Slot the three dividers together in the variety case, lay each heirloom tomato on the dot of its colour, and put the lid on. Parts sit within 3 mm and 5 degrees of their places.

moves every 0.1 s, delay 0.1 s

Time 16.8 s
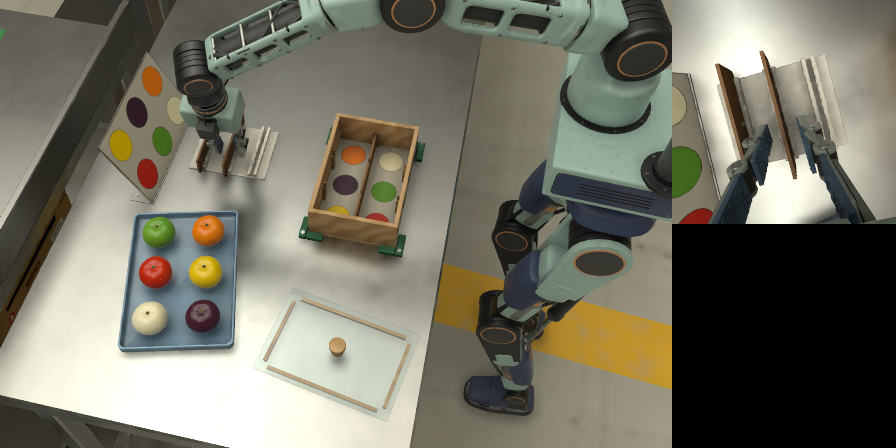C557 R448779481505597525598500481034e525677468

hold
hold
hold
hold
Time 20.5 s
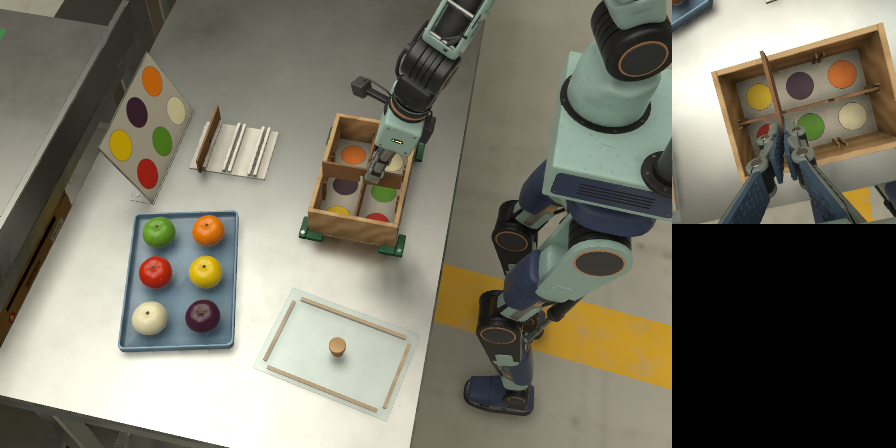C557 R515763453475597506522499598003e573619465

R501520500
R500525500
R500526500
R500523500
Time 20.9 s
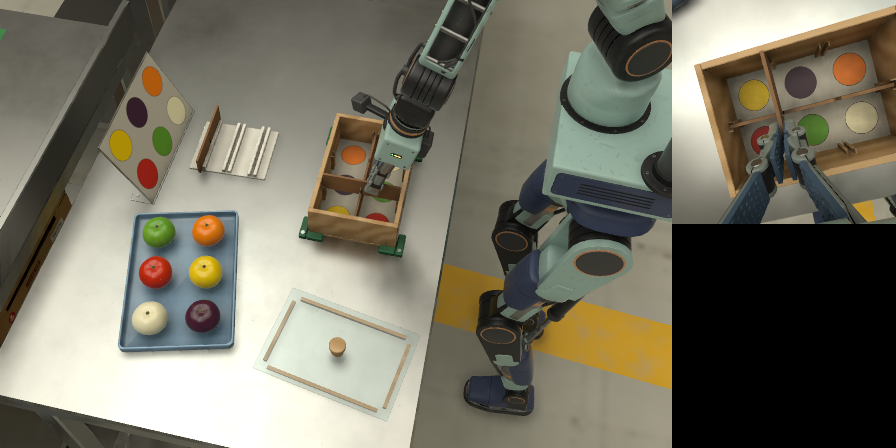C557 R515772453476597506522499598003e567623459

R500519500
R499513500
R500506500
hold
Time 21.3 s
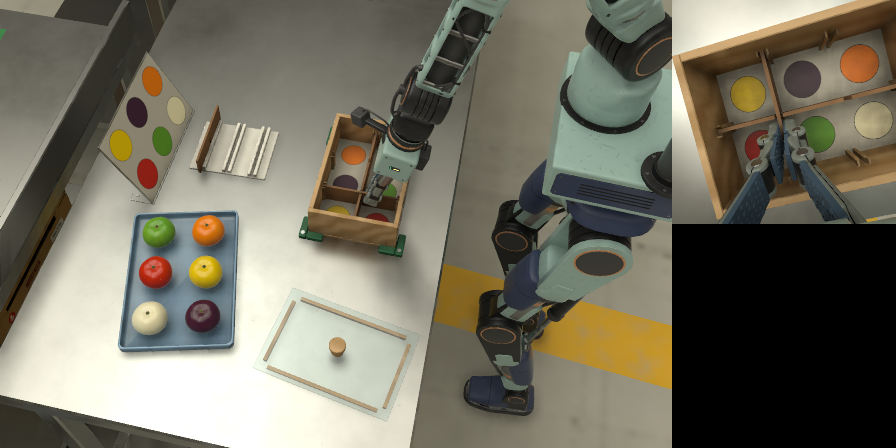C557 R515779452475597506522500598003e562629447

R500502501
hold
R500502501500500500528
hold
hold
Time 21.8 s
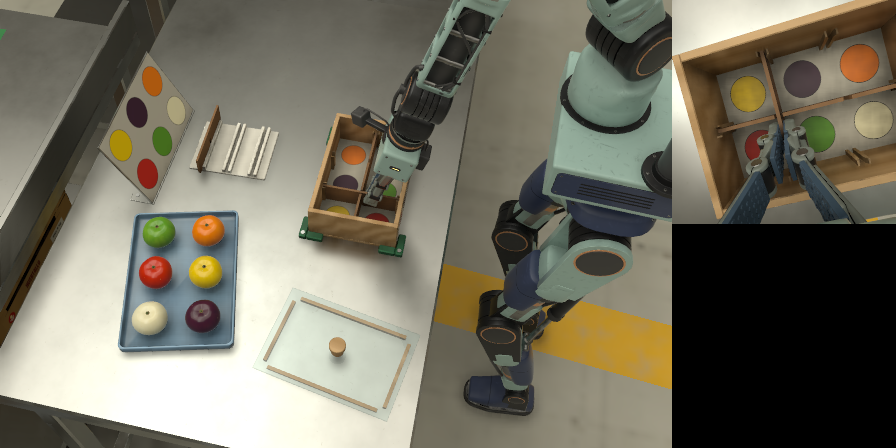C557 R515779453475597506522500598005e562629447

hold
hold
R500499500
R500499500
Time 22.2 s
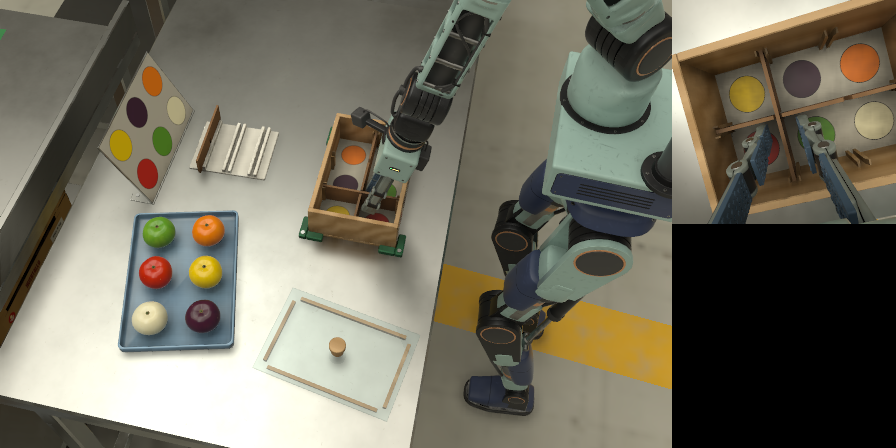C557 R515779453475597506522500598034e562629446

R500495500
R500489500
R500481500
R500474500
